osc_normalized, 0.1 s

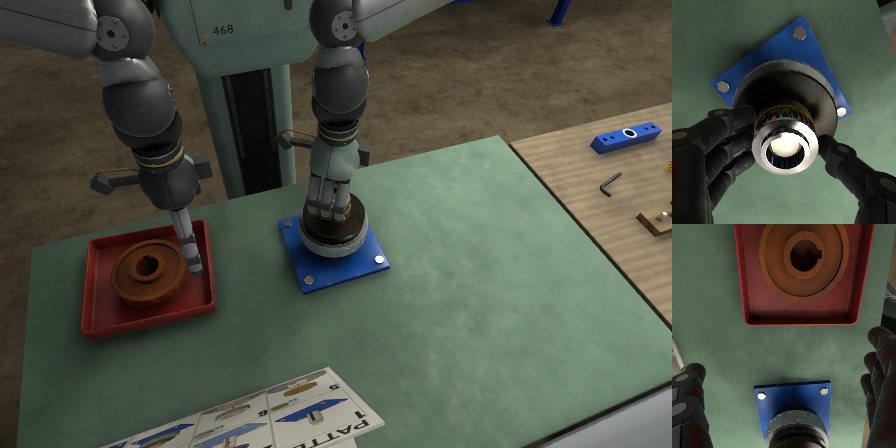R 407 -193 179, 0 -1 -100, -100 2 0, 126, tips 0 -80 143, 23 78 144, 0 78 144, -23 78 145. L 404 54 152, 0 0 -100, -80 60 0, 54, tips 0 37 145, 23 -33 147, 0 -34 147, -23 -33 147. Base. Camera 855 -131 716, -56 24 -80, 35 94 4

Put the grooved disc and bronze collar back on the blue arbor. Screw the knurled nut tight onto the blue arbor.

[0.000, 0.000, 0.000, 0.000, 0.000, 0.000, -1.00, 0.000, 0.000, 0.000, 0.000, 0.000, 0.000, 0.000, 0.000, 0.000, 0.000, 0.000, 0.000, -0.003, -0.002, -0.001, 0.001, 0.001, -0.246, 0.33, 0.000, 0.029, 0.001, 0.000, 0.021, 0.000, 0.000, -0.024, 0.001, 0.000, 0.021, 0.000, 0.000, 0.000, 0.000]
